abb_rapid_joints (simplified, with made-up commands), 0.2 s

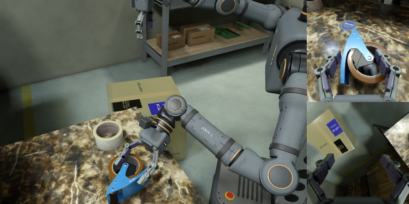R joints 102 -23 15 5 -116 25, 611 25 254, 0 0 -100, 0 100 0, 106. L joints -1 50 119 -7 -97 -106, 479 528 54, 36 79 -50, 91 -41 0, 82. Torso joints 511. Camera 267 949 651, 26 -76 -60, -95 -32 0
T_ROB_R: MoveAbsJ [102.1,-22.9,14.8,5.2,-115.9,24.6], v10, fine, tool0;
T_ROB_R: g_MoveTo 105.9;
T_ROB_L: MoveAbsJ [-0.8,50.1,118.6,-7.5,-96.9,-106.0], v10, fine, tool0;
T_ROB_L: g_MoveTo 82.0;
Set_torso [511.2];

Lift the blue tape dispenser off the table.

T_ROB_R: MoveAbsJ [103.1,-22.8,13.5,5.5,-115.4,24.6], v30, fine, tool0;
T_ROB_L: MoveAbsJ [-1.1,50.0,118.1,-7.6,-96.2,-105.7], v30, fine, tool0;
Set_torso [509.6];
